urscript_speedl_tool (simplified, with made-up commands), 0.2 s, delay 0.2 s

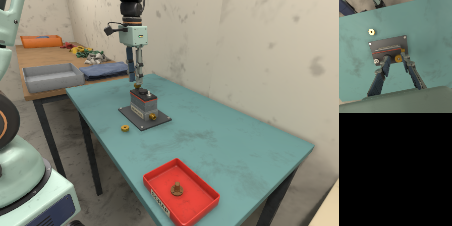R -124 216 685, 0 100 0, -67 0 74, 38. Base. Camera 1220, 1 47 88, 100 -3 0

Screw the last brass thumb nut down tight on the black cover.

speedl(in_tool([0.211, -0.071, 0.003, -0.01, 0.02, -1.81]), a=5)
rq_move(184)
set_base([0.000, 0.000, 0.00])
